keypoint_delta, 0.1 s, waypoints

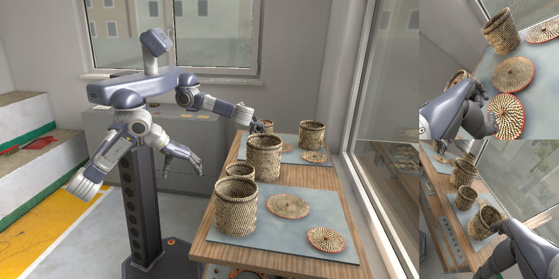R -103 490 867, 3 100 1, 96 -3 28, 96, tips 15 -12 123, 21 106 124, 4 106 125, -13 107 122, -28 104 102. L 291 684 1652, 5 100 3, -86 6 -50, 15, tips 17 -26 106, 17 -68 108, 7 -44 74, -10 -40 66, -21 -39 60. Base. Camera 752, 0 39 92, 100 1 0

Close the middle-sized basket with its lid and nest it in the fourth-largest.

R500500500499500501500500499t500500500 L499510493503500501495501498t500500500i500501500m500500500r500500500l500500500 B500500500
